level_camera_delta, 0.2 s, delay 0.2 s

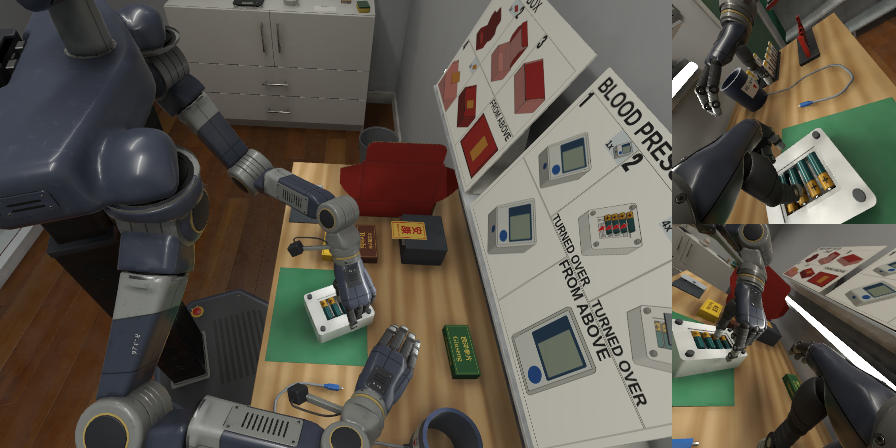R 111 708 253, 22 90 38, 45 -44 78, 96, tips 15 -24 116, 21 118 117, 4 118 118, -12 119 114, -28 113 96. L 49 765 392, 0 100 0, -36 0 93, 38, tips 16 -10 125, 15 -82 126, 6 -43 74, -10 -40 66, -21 -39 60. Base. Camera 1606, 2 76 65, 100 -3 0

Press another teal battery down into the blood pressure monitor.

R500500500t500500500i500500500m500500500r500499501l499503497 L502505500500500500498t499498499i500501500m500499499r500500500l500500500 B500500500
